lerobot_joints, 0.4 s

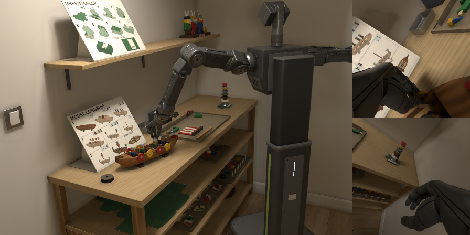R joints 100 97 -103 134 71 -55 27, 401 -329 1094, 0 0 -100, 96 26 0, 19, tips 12 24 105, 20 55 105, 5 55 105, -9 34 56, -18 33 50. L joints 45 117 -118 94 80 14 21, 117 667 921, -8 8 -99, -89 -45 4, 2, tips 13 -27 104, 19 -41 105, 5 -42 104, -9 -36 47, -18 -35 43. Torso joints 824. Base. Camera -1558 1026 1574, 92 -26 -30, -29 -96 -4
{"right_j1.pos": 100.4, "right_j2.pos": 97.5, "right_j3.pos": -102.8, "right_j4.pos": 134.3, "right_j5.pos": 71.4, "right_j6.pos": -55.3, "right_j7.pos": 26.8, "right_grip.pos": 23, "right_thumb_x.pos": 12.2, "right_thumb_y.pos": 23.7, "right_thumb_z.pos": 104.9, "right_index_x.pos": 20.4, "right_index_y.pos": 54.8, "right_index_z.pos": 104.8, "right_middle_x.pos": 5.5, "right_middle_y.pos": 55.0, "right_middle_z.pos": 105.1, "right_ring_x.pos": -8.6, "right_ring_y.pos": 34.0, "right_ring_z.pos": 55.6, "right_little_x.pos": -17.6, "right_little_y.pos": 33.1, "right_little_z.pos": 49.6, "left_j1.pos": 45.1, "left_j2.pos": 117.4, "left_j3.pos": -118.2, "left_j4.pos": 94.4, "left_j5.pos": 80.3, "left_j6.pos": 13.9, "left_j7.pos": 20.7, "left_grip.pos": 2, "left_thumb_x.pos": 12.7, "left_thumb_y.pos": -27.3, "left_thumb_z.pos": 103.8, "left_index_x.pos": 18.7, "left_index_y.pos": -41.4, "left_index_z.pos": 105.3, "left_middle_x.pos": 4.9, "left_middle_y.pos": -41.7, "left_middle_z.pos": 104.3, "left_ring_x.pos": -8.8, "left_ring_y.pos": -36.2, "left_ring_z.pos": 47.1, "left_little_x.pos": -18.4, "left_little_y.pos": -35.3, "left_little_z.pos": 43.2, "t1.pos": 824.3, "forward.pos": 0.0, "left.pos": 0.0, "turn_left.pos": 0.0}

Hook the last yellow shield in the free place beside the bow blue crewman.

{"right_j1.pos": 100.3, "right_j2.pos": 97.3, "right_j3.pos": -102.9, "right_j4.pos": 134.1, "right_j5.pos": 71.3, "right_j6.pos": -55.2, "right_j7.pos": 26.8, "right_grip.pos": 23, "right_thumb_x.pos": 12.4, "right_thumb_y.pos": 24.0, "right_thumb_z.pos": 104.1, "right_index_x.pos": 20.4, "right_index_y.pos": 54.8, "right_index_z.pos": 104.9, "right_middle_x.pos": 5.5, "right_middle_y.pos": 55.0, "right_middle_z.pos": 105.1, "right_ring_x.pos": -8.7, "right_ring_y.pos": 33.8, "right_ring_z.pos": 54.7, "right_little_x.pos": -18.2, "right_little_y.pos": 33.1, "right_little_z.pos": 49.0, "left_j1.pos": 32.5, "left_j2.pos": 114.8, "left_j3.pos": -110.8, "left_j4.pos": 102.1, "left_j5.pos": 134.5, "left_j6.pos": 22.2, "left_j7.pos": -33.7, "left_grip.pos": 0, "left_thumb_x.pos": 14.8, "left_thumb_y.pos": -38.3, "left_thumb_z.pos": 100.1, "left_index_x.pos": 17.7, "left_index_y.pos": -34.7, "left_index_z.pos": 102.6, "left_middle_x.pos": 4.6, "left_middle_y.pos": -37.1, "left_middle_z.pos": 101.8, "left_ring_x.pos": -9.0, "left_ring_y.pos": -35.6, "left_ring_z.pos": 46.6, "left_little_x.pos": -17.9, "left_little_y.pos": -34.4, "left_little_z.pos": 43.9, "t1.pos": 824.6, "forward.pos": 0.0, "left.pos": -0.1, "turn_left.pos": 0.0}
